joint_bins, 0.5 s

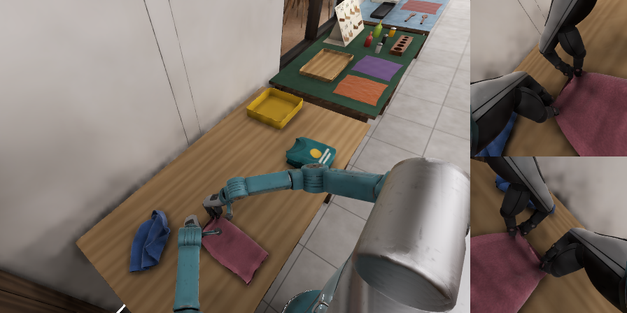R joints 67 10 -63 71 36 -65 41, 616 -3 832, -6 9 -99, 96 27 -3, 0, tips 15 37 125, 20 50 125, 4 50 125. L joints 72 26 -72 77 54 -54 29, 617 87 830, -6 -8 -99, -91 42 2, 0, tips 16 -34 124, 21 -48 125, 4 -45 124. Torso joints 268. Base. Camera 215 276 1719, 45 -49 -75, -79 -61 -7

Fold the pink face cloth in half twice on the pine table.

129 135 130 155 124 112 138 0 128 128 128 128 128 128 128 128 128 134 139 126 155 124 118 144 0 128 128 128 128 128 128 128 128 128 128 128 128 128
